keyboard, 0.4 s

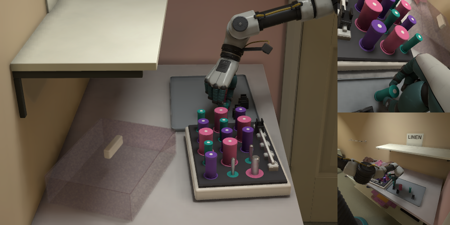R 143 767 1458, 0 100 0, -56 1 -83, 8, tips 15 29 124, 16 62 125, 6 43 73, -10 40 65, -21 39 59. Base. Camera 826, -1 47 88, 100 3 0

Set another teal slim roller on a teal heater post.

> r57 s32 x8 thumb 0 6 -2 index 1 -5 -2 middle 0 0 -3 ring 0 0 -4 little 1 0 -2
